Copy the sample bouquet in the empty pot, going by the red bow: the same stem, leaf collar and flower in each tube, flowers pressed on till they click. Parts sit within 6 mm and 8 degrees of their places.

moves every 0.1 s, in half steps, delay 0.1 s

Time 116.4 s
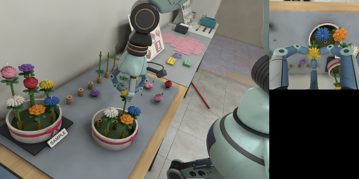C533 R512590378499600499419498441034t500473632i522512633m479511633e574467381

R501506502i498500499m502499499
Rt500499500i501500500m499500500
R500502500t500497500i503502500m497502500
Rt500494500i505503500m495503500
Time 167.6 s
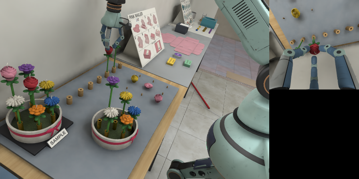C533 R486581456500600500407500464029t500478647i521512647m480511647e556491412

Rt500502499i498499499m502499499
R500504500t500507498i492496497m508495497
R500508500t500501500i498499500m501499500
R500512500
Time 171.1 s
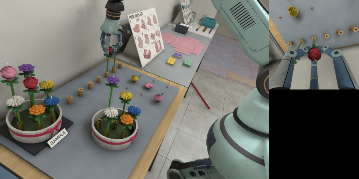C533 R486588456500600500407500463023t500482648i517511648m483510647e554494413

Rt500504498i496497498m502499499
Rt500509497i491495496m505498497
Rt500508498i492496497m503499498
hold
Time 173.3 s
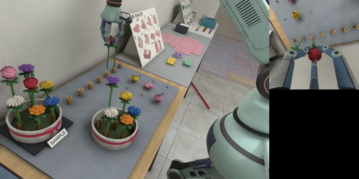C533 R485574450500600500408500461020t500483647i517510647m485509646e557487409

R492478409500486500500
R493484402498486501500
R492490400497484499500
R494492399497484499500
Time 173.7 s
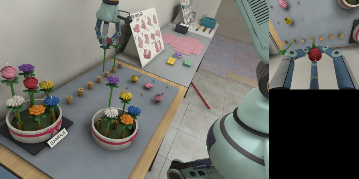C533 R484570429500600500413500451020t500483647i517510647m485509646e560480399

R496494398498484501500
R498494402498484501500
R499494401497484499500m504497498
R503494399497484499500
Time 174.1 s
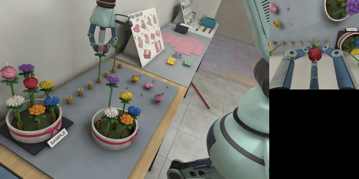C533 R483569406500600499420499440020t500483647i517510647m485509646e563476390

R505494398497484499500
R508494400498484501500
R515494399496484502500
R521494403496484500500
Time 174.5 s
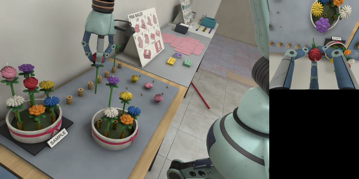C533 R485568384499600498428498431020t500483647i517510647m485509646e566472382

R531496409497484499500t500506498i493494497m505497498
R541498419498484501500t500505498i494494497m504497498
R555500441498486501500
R562504467498488501500
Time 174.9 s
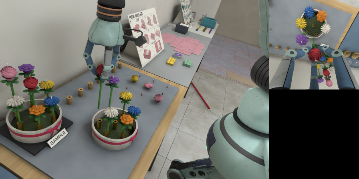C533 R494567367499600497436497423020t500483647i517510647m485509646e573467377

R562512492497490499500t500506498i493494497m505497498
R557518508497492499500m504497498
R539522513500494500500t500505498i494495497m503498498
R520520508500496500500
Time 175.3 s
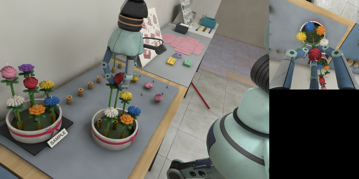C533 R506571367499600496442496419020t500483647i517510647m485509646e580464378

R506512503
hold
hold
hold
R499502498501500497500
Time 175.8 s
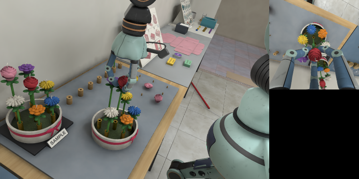C533 R507573367499600496442496419020t500483647i517510647m485509646e580464378

R496506497500500496500
R496510497500500496500
R496512497498500496500
R497510499
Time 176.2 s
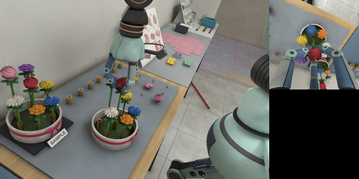C533 R506574367502600495442498418020t500483647i517510647m485509646e577465378

R498510501
R500512500
R500512500
R502510499
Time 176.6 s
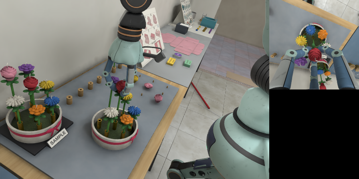C533 R506577367502600495442497418020t500483647i517510647m485509646e576466378

R502510499
R502510499
R502512499
R502512499
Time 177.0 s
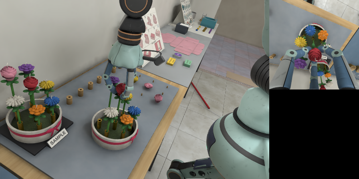C533 R507579366502600495442497419020t500483647i517510647m485509646e575466378

R502510499
R502510499
R500512500
R500512500
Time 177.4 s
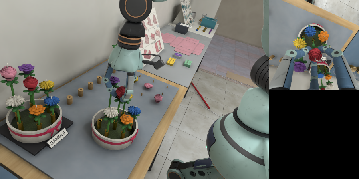C533 R507582366502600495442497418020t500483647i517510647m485509646e574467378

R500510500
R500510500
R500508500
hold
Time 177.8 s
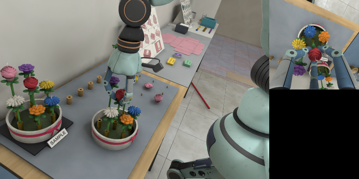C533 R507584366502600495442497418020t500483647i517510647m485509646e572468378

hold
Rt500504498i495496498m502498499
Rt500501500i499499500m501500500
Rt500499500i501501500m499501500
Rt500496500i503502500m497502500
Rt500493500i505502500m495503500
Rt500488499i509504499m491505500
Rt500492499i506503499m493503500
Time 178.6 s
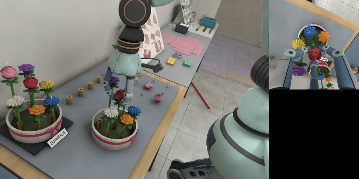C533 R507584366502600495442497418029t500478647i520512647m481511646e572468378

Ri503502499
Rm498501501
hold
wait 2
R500482500
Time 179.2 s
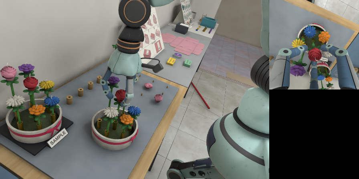C533 R507584366502600495442497418042t500471646i525515646m475515647e572468378

R501462502t500497501i503501500m498501500
R506444506
R512436514502500499500i502501500
R521446527t500499500
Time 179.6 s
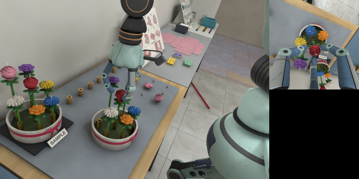C533 R508575367502600495442497418046t500469647i527516646m474515647e579464378

R531466540
R542490554502502499500
R553508565503502501500
R555524570503502501500
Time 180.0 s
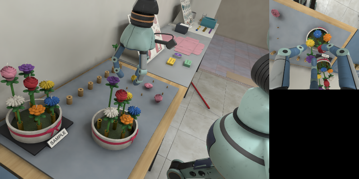C533 R516569378502600496441498419047t500468647i527516647m473516647e589460381

R556534572503502501500
R555540570503502501500
R555544570503502501500
R555546570504502500500
